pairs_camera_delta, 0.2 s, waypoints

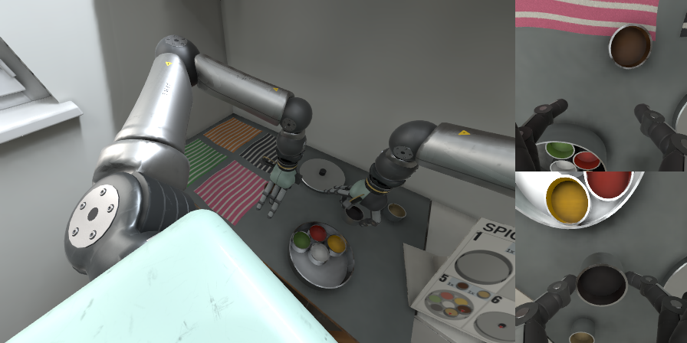R 313 137 561, 1 66 75, -49 -65 58, 53, tips 0 -36 145, 23 103 128, 0 35 146, -23 99 132. L 86 80 617, 0 68 74, 64 -57 52, 78, tips 0 49 145, 23 -103 129, 0 -47 146, -23 -102 130. Base. Head 45 48. Camera 1388, 0 -67 -74

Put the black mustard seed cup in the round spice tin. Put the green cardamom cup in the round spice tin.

R: position x=-23 y=+13 z=-12 rotation rx=-0.1 ry=+0.7 rz=+0.7 grip=-14 thumb thumb_x=+0 thumb_y=+14 thumb_z=-2 index index_x=+0 index_y=+0 index_z=+0 middle middle_x=+0 middle_y=-21 middle_z=-4 ring ring_x=+0 ring_y=+2 ring_z=-2 | L: position x=-7 y=-14 z=+14 rotation rx=+0.4 ry=+0.3 rz=+0.4 grip=+1 thumb thumb_x=+0 thumb_y=+1 thumb_z=+0 index index_x=+0 index_y=+0 index_z=+0 middle middle_x=+0 middle_y=+0 middle_z=+0 ring ring_x=+0 ring_y=-2 ring_z=-2 | base forward=+0 left=+0 turn_left=+0.0
